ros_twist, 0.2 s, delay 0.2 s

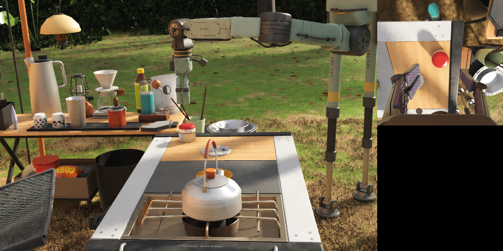R 671 -369 163, 0 0 -100, -72 -69 0, 85. Camera 1705 1008 545, -58 -77 -27, -79 61 -5

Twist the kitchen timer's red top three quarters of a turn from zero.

finished: true
